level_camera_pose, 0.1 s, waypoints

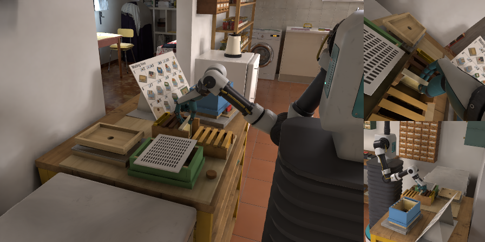R 23 460 1002, 0 100 -1, -94 0 34, 17, tips 15 31 125, 23 63 126, 6 62 125, -10 41 66, -21 40 59. Base. Camera 572, 1 42 91, 100 -1 0
R506615500500600499406500534017t500500500i500500500m500500500r500500500l500500500 B500500500

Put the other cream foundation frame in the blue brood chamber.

R506615500500600500406500535016t500503500i500497500m500498501r500500499l499500499
